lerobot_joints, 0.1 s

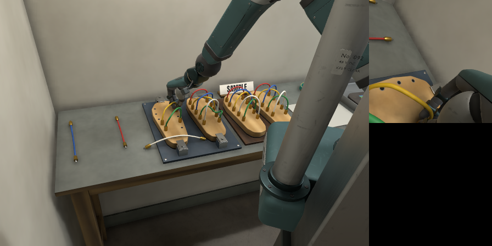R joints -58 44 108 -10 -3, 354 495 51, 3 -1 -100, 50 87 1, 0, tips 15 41 124, 21 53 124, 4 48 121. Torso joints 683. Base. Camera -436 279 612, 77 18 -61, 27 -96 6
{"j1.pos": -57.9, "j2.pos": 44.3, "j3.pos": 107.9, "j4.pos": -9.6, "j5.pos": -2.9, "grip.pos": 0, "thumb_x.pos": 15.5, "thumb_y.pos": 40.6, "thumb_z.pos": 123.8, "index_x.pos": 21.0, "index_y.pos": 53.3, "index_z.pos": 124.1, "middle_x.pos": 4.0, "middle_y.pos": 48.3, "middle_z.pos": 120.6, "t1.pos": 683.1, "forward.pos": 0.0, "left.pos": 0.0, "turn_left.pos": 0.0}

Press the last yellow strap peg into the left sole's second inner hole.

{"j1.pos": -57.8, "j2.pos": 45.0, "j3.pos": 107.5, "j4.pos": -9.5, "j5.pos": -3.0, "grip.pos": 0, "thumb_x.pos": 15.5, "thumb_y.pos": 43.1, "thumb_z.pos": 123.4, "index_x.pos": 21.0, "index_y.pos": 54.3, "index_z.pos": 124.6, "middle_x.pos": 4.0, "middle_y.pos": 49.8, "middle_z.pos": 123.2, "t1.pos": 682.4, "forward.pos": 0.0, "left.pos": 0.0, "turn_left.pos": 0.0}
